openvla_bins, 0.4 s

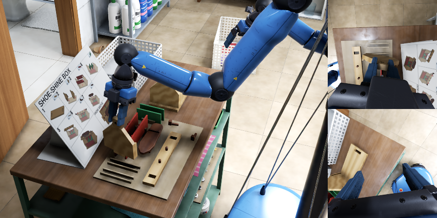R 315 -276 1910, -38 59 71, 89 3 45, 94. L -156 35 1456, -17 90 39, -83 -35 43, 26. Base. Camera 1152, 1 -79 -61

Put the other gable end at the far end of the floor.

128 128 128 128 128 128 255 136 81 153 137 173 165 0 128 128 128
